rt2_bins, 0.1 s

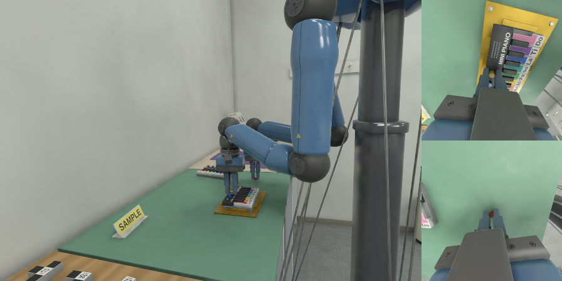R 292 -224 827, 0 0 -100, -100 0 0, 11. L 334 36 850, 0 0 -100, -100 -1 0, 16. Base. Camera 95 885 1161, 34 -93 -15, -94 -33 -5

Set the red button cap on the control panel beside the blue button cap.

0 129 128 139 128 128 128 237 128 128 128 128 128 128 182 128 128 128
